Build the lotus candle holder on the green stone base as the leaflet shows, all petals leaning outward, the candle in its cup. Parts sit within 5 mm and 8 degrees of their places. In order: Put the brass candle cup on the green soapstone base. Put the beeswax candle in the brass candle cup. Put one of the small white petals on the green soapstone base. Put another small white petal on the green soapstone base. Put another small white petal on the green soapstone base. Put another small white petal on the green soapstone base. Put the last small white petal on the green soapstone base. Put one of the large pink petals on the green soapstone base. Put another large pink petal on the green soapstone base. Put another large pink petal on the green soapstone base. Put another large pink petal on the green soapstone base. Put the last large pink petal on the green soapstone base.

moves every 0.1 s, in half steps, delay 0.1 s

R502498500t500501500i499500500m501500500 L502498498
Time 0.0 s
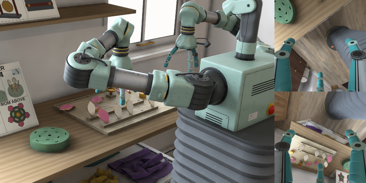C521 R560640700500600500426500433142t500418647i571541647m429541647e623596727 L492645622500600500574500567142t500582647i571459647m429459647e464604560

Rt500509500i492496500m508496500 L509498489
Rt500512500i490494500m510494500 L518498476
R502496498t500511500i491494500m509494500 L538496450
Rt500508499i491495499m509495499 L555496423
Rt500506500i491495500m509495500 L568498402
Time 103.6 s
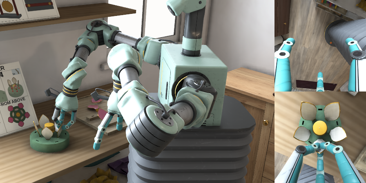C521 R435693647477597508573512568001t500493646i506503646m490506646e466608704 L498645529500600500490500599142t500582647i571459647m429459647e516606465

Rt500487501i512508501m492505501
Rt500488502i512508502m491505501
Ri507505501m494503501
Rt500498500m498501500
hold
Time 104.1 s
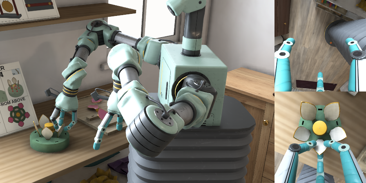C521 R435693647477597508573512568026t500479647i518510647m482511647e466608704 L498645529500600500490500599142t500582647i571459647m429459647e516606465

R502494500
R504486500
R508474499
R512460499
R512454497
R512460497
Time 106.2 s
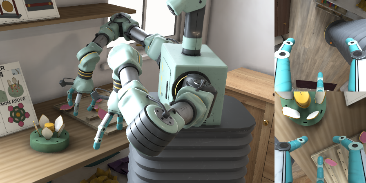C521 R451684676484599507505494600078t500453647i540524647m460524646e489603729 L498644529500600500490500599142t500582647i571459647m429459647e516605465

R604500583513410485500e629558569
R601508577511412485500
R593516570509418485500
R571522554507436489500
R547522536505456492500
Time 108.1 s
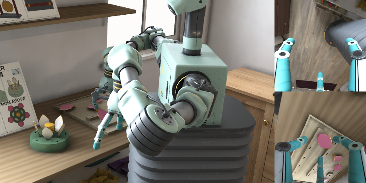C521 R478691698493600507428490568078t500453647i541524647m459524646e528620746 L498644529500600500490500599142t500582647i571459647m429459647e516605465

R504534498
R504534498
R502532500
R502530500
R502522500
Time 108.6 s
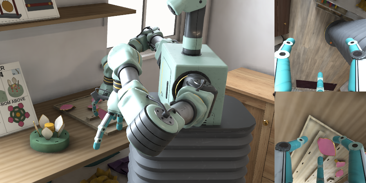C521 R478699697494600506427492568078t500453647i541524647m459524646e525620745 L498644529500600500490500599142t500582647i571459647m429459647e516605465

R502514500
R502506500
hold
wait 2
Rt500506501i495497500m505497500
Rt500504502
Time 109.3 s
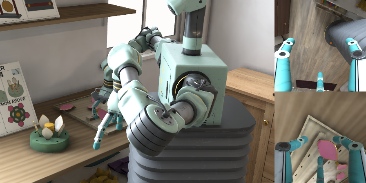C521 R478702697494600506427492568078t500453647i541524647m459524646e524620745 L498644529500600500490500599142t500582647i571459647m429459647e516605465

Rt500509500i495497500m505497500
Rt500513497i495497500m505497500
Rt500513497i495497500
Rt500512496i495497500m505497500
Rt500512496
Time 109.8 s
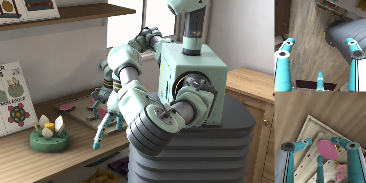C521 R478702697494600506427492568060t500468645i535520647m464520647e524620745 L498644529500600500490500599142t500582647i571459647m429459647e516605465

Rt500512495
Rt500511495i496499500
Rt500510495
Rt500509496
hold
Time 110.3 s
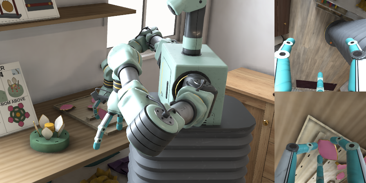C521 R478702697494600506427491568048t500486638i535519647m465519647e524620745 L498644529500600500490500599142t500582647i571459647m429459647e516605465

hold
hold
R502494498
R502490498
R502486500
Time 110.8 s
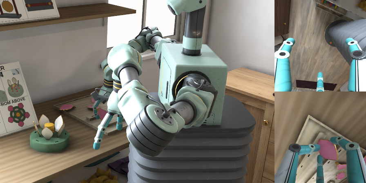C521 R478702697494600506427491568044t500492636i535519647m465519647e524620745 L498644529500600500490500599142t500582647i571459647m429459647e516605465

R502486500
R502486500
R502486500
R502486500
R502486500
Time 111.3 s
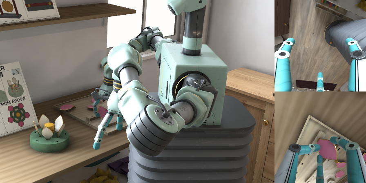C521 R478699697494600506427492568043t500492636i535519648m465519647e525620745 L498644529500600500490500599142t500582647i571459647m429459647e516605465

hold
hold
hold
R500488498
R494478497500498500500
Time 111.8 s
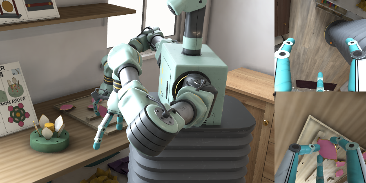C521 R478698697494600506427492568043t500492636i535519648m465519647e526620745 L498644529500600500490500599142t500582647i571459647m429459647e516605465

R473460492500494500500
R449448486500490500500
R418446479500488500500
R393452473500484500500e403468472
R377468469500482500500
